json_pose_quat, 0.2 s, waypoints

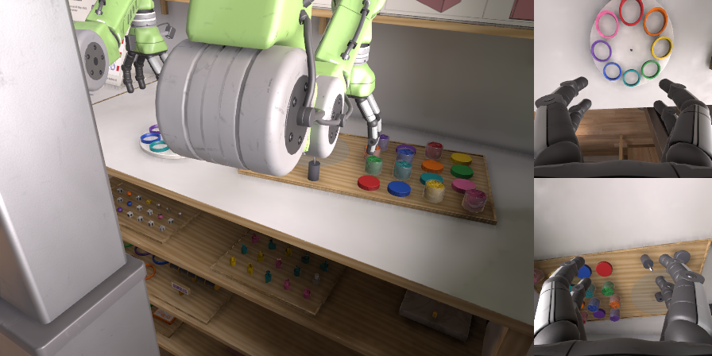R 449 -145 933, -1 0 -100, -7 100 0, 106, tips 18 -62 149, 18 60 149, -18 60 149, -18 -60 149. L 421 332 950, -1 0 -100, -8 -100 0, 100, tips 18 59 147, 18 -58 147, -18 -58 147, -18 58 147. Base. Camera -256 -385 1277, 74 43 -52, 51 -86 1
{"right": {"position": [0.449, -0.145, 0.933], "rotation": [0.004, 0.035, -0.999, -0.001], "gripper": 0.106, "thumb": [0.018, -0.062, 0.149], "index": [0.018, 0.060, 0.149], "middle": [-0.018, 0.060, 0.149], "ring": [-0.018, -0.060, 0.149]}, "left": {"position": [0.421, 0.332, 0.950], "rotation": [0.000, 0.999, -0.039, -0.003], "gripper": 0.100, "thumb": [0.018, 0.059, 0.147], "index": [0.018, -0.058, 0.147], "middle": [-0.018, -0.058, 0.147], "ring": [-0.018, 0.058, 0.147]}, "base": [0.000, 0.000, 0.000]}

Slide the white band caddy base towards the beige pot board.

{"right": {"position": [0.450, -0.167, 0.906], "rotation": [0.000, 0.059, -0.998, 0.000], "gripper": 0.099, "index": [0.018, 0.058, 0.149], "middle": [-0.018, 0.058, 0.149], "ring": [-0.018, -0.058, 0.149]}, "left": {"position": [0.425, 0.329, 0.941], "rotation": [0.001, 0.998, -0.070, 0.001], "gripper": 0.086, "thumb": [0.018, 0.054, 0.147], "index": [0.018, -0.047, 0.147], "middle": [-0.018, -0.047, 0.147], "ring": [-0.018, 0.047, 0.147]}}
